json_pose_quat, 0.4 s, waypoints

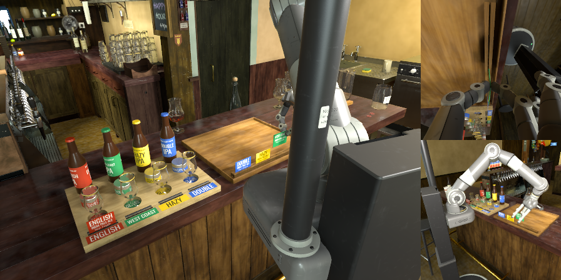R 526 -188 120, -19 34 -92, -95 -29 9, 0, tips 0 -13 175, 30 99 175, 0 7 177, -30 102 173. Base. Camera -376 403 622, 85 -25 -46, -29 -95 -4
{"arm": {"position": [0.526, -0.188, 0.120], "rotation": [0.082, -0.781, 0.592, 0.183], "gripper": 0.000, "thumb": [0.000, -0.013, 0.175], "index": [0.030, 0.099, 0.175], "middle": [0.000, 0.007, 0.177], "ring": [-0.030, 0.102, 0.173]}, "base": [0.000, 0.000, 0.000]}

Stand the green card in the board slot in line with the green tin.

{"arm": {"position": [0.502, -0.102, 0.144], "rotation": [0.084, -0.780, 0.591, 0.188], "thumb": [0.000, -0.003, 0.171], "index": [0.030, 0.095, 0.177], "middle": [0.000, -0.009, 0.169], "ring": [-0.030, 0.099, 0.174]}}
